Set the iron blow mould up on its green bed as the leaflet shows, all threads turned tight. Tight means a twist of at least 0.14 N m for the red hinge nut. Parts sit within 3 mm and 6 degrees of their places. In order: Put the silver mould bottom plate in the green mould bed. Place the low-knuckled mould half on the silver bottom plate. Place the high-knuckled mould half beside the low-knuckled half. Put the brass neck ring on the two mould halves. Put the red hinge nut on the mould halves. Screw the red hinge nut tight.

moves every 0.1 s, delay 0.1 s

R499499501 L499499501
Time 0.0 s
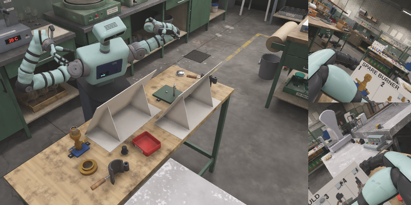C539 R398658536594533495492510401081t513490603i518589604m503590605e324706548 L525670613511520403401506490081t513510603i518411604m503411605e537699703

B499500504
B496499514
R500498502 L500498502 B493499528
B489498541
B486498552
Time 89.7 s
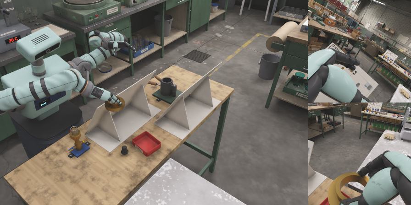C539 R458671466537578550581500441035t513508605i512572608m505538553e351654441 L465656542538520410408506462081t513510603i518411604m503411605e447682634

hold
hold
R497498499
hold
R497497499t501524496i502484499
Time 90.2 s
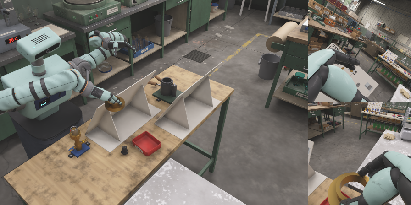C539 R458671465537578550581500441035t513508605i512572608m505538553e351654441 L465656542538520410408506462081t513510603i518411604m503411605e447682634

hold
hold
hold
B499501500
B498506498
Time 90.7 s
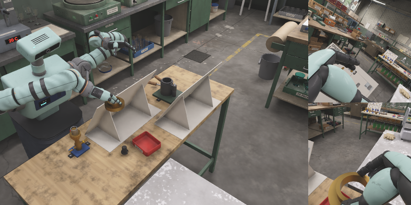C539 R458671465537578550581500441035t511508605i513572608m505538553e351654441 L465656542538520410408506462081t513510603i518411604m503411605e447682634

B495513496
B492519495
B490525494
B488531492
Rt505524496i501484499 B485537490
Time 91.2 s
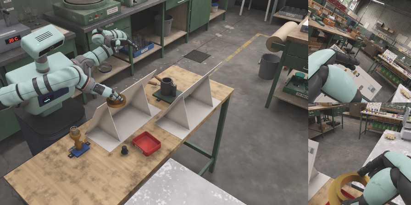C539 R459671473538578550580499440035t511508605i513572608m505538553e352654449 L467656549537520409407506464081t513510603i518411604m503411605e451682641

B483543489
B481547488
B480551486
B478556485
B477559485
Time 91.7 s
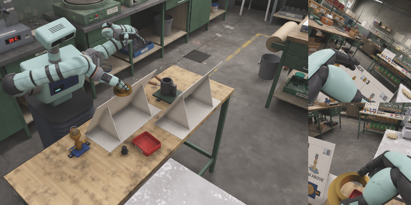C539 R465671493540578548577499436035t513508605i513572608m505538553e356654473 L477656569532520407405506468081t513510603i518411604m503411605e464682661

B476561484
B475563483
B475565483
Rt502524496i501484499 B475566483
B475565483
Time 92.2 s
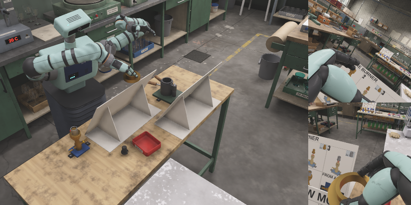C539 R474671521543578545573499431035t513508605i513572608m505538553e364654507 L491656596526520406404506474081t513510603i518411604m503411605e483682687

B475564483
B475563484
B476561484
B477559485
B478556486
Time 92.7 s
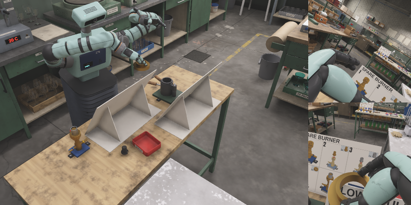C539 R485671548546578542568499427035t513508605i513572608m505538553e374654541 L507656622520519404402506481081t513510603i518411604m503411605e505682713

B480552486
B482547487
B483542489
B485537490
B488531492
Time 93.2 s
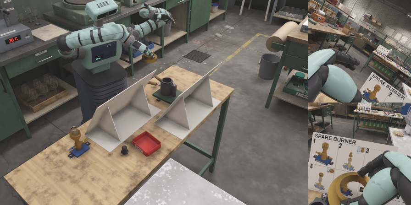C539 R495671567548578540564500423035t513508605i513572608m505538553e384654567 L520656640515520403401506486081t513510603i518411604m503411605e523682732

B490525494
B492518495
B495512496
B498506498
hold
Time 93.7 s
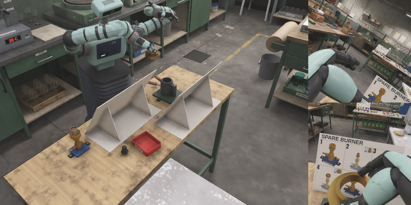C539 R499671575549578539563499422035t513508605i513572608m505538553e389654579 L525656648513519403401506488081t513510603i518411604m503411605e532682741

hold
hold
hold
R500497503
R502500503
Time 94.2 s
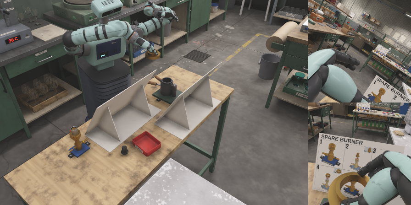C539 R499671575549578539563500422035t513508605i513572608m505538553e389654579 L525656647513520403401506488081t513510603i518411604m503411605e533682741

R505508504
R507518506
R511525508
R514528510
R518532512500500499500
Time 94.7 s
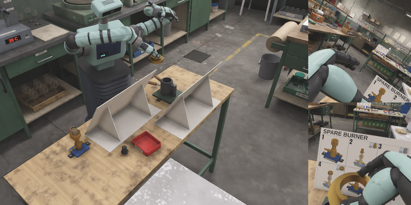C539 R503679577549578539563500422035t513508605i513572608m505538553e393657579 L525656647513520403401506488081t513510603i518411604m503411605e532682741

R520534513
R520535514
R518534513
R515531510
R511526508
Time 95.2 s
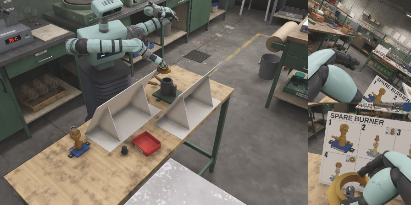C539 R516702585549578539563499422035t513508605i513572608m505538553e404665579 L525656647513520403401506488081t513510603i518411604m503411605e532682741

R507522506
R504519504
R501514503
R499509501
hold
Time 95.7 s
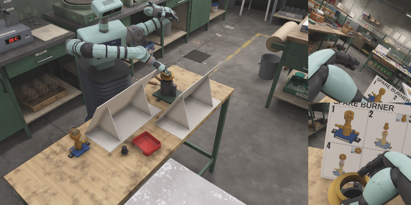C539 R520713587549578539563499422035t513508605i513572608m505538553e410671580 L525656647513520403401506488081t513510603i518411604m503411605e532682741

R497499501
hold
hold
hold
hold
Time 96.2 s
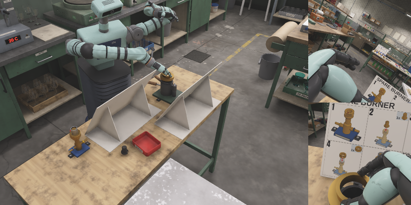C539 R520715587549578539563499422035t512508605i513572608m505538553e410672580 L525656647513520403401506488081t513510603i518411604m503411605e532682741

R498498500
R498500500501501499500
R498502500
R497502499500500499500
R497502499
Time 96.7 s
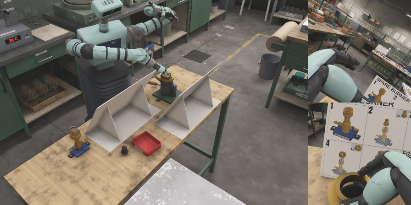C539 R520716587550577539562499422035t512508605i513572608m505538553e410673579 L525656647513520403401506488081t513510603i518411604m503411605e532682741

R498502500500500499500
R498503500
R498503500
R498502501
R498502501
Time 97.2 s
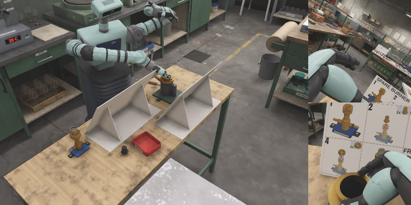C539 R520719586551577539562499422035t512508605i513572608m505538553e410674579 L525656647513520403401506488081t513510603i518411604m503411605e532682741

R497502501t501524496i501485499
R497502501
R498501500
hold
R498499501
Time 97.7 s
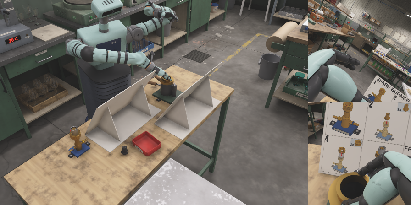C539 R520721586551577539562499422035t511508605i513572608m505538553e410676578 L525656647513520403401506488081t513510603i518411604m503411605e532682741

hold
hold
R498497500
Rt503524496i501485499
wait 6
R498499501t502517498i500489500
R499500501t501505500i500497500
Rt500499500i500501500
Rt500499500i500502500
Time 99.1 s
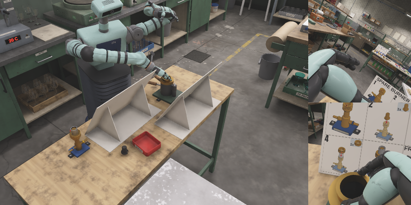C539 R520721586551577539562499422035t512508605i513573608m505538553e410676578 L525656647513520403401506488081t513510603i518411604m503411605e532682741

Rt500499500i500502500
R498499501t500498500i500502500
Rt500497500i500502500
R498499500500499500500
hold
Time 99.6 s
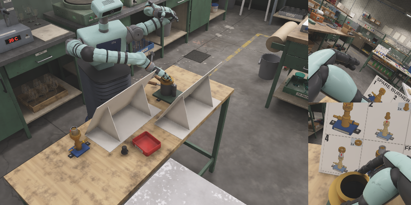C539 R520722586551577539562499422040t512504605i513576607m505538553e410676578 L525656647513520403401506488081t513510603i518411604m503411605e532682741

hold
R497492499i500499500
R494486498i500497501
R492480496t500495500i500502500m500499504
R490473494t501493500i500505499m500500505
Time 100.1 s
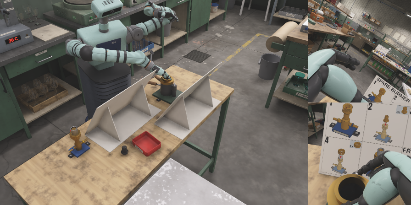C539 R519718585550577540563499422042t512502605i513575607m505538553e409675578 L525656647513520403401506488081t513510603i518411604m503411605e532682741

R486467494499502500500m500500505
R480464493498504501500i500505498m500500505
R468466492497508503500i500504499m500499504
R455472491495511505500
R448484487494511506500i500504499m500500502
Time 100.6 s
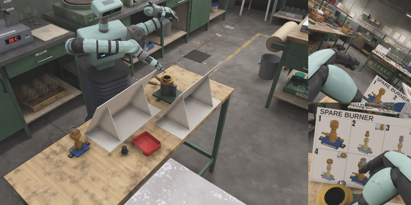C539 R507701581552580532555497417050t513495605i513579607m505536561e399663578 L525656647513519403401506488081t513510603i518411604m503411605e532682741

R445496483495511507500
R446503479497510507500i500503499
R447505476497509506500
R448506474497508506500
R449507473498508507500e462499500
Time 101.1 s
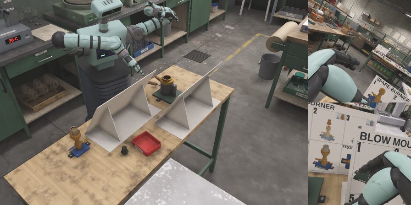C539 R480700571548586517540495409050t513495605i513580607m505537562e376654577 L525656647513520403401506488081t513510603i518411604m503411605e533682741

R450507471498508507500e464500502
R451507469498507507500e465503502
R452507467498507507500e468506502
R453507466498508507500e470507503
R455508465499508507500e473508503
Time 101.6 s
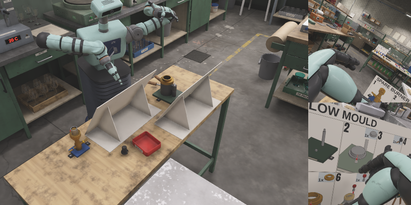C539 R453705555540591507527495404050t513495605i513579607m505537562e354655578 L525656647513519403401506488081t513510603i518411604m503411605e533682741

R456508464499508507500e477509503
R457507463499508507500e480508503
R458507462499508507500e484507503
R459507461499508507500
R460508459499508507500
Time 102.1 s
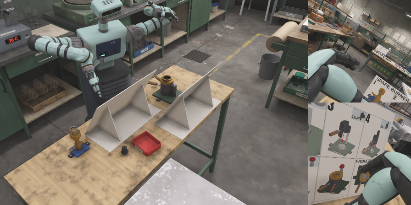C539 R426710532528596500512497401050t513495605i513579607m505537562e341660581 L525656647513520403401506488081t513510603i518411604m503411605e532682741

R461508458499508507500
R462508458500508508500
R464508457500509509500
R467509457500509509500
R471511462501510509500
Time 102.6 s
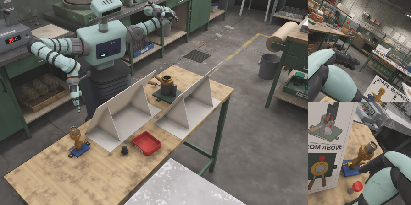C539 R404715509514599498497499400050t513495605i513579607m505537562e339664579 L525656647513520403401506488081t513510603i518411604m503411605e533682741

R477514468502511510500
R486519478501508508500e525503489
R493523488500505505500
R498519494
R499514498
